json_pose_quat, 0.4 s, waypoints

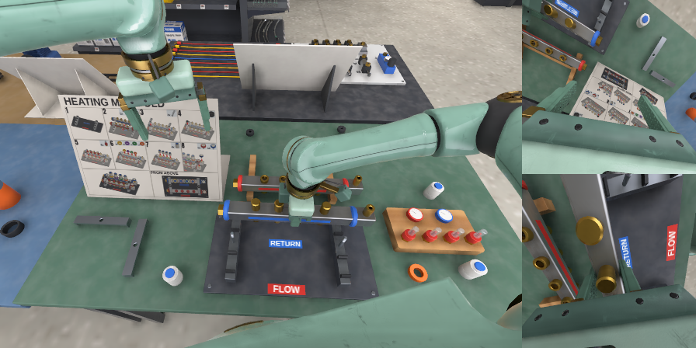R 360 -163 99, 0 0 -100, -96 28 0, 36. L 491 66 314, 0 0 -100, 0 100 0, 110. Base. Camera 107 -17 629, 59 -14 -79, -23 -97 0
{"right": {"position": [0.360, -0.163, 0.099], "rotation": [0.000, -0.601, 0.800, 0.001], "gripper": 0.036}, "left": {"position": [0.491, 0.066, 0.314], "rotation": [0.001, 0.000, -1.000, 0.000], "gripper": 0.110}, "base": [0.000, 0.000, 0.000]}

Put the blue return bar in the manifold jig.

{"right": {"position": [0.359, -0.163, 0.098], "rotation": [0.000, -0.601, 0.800, -0.001], "gripper": 0.026}, "left": {"position": [0.491, 0.066, 0.315]}}
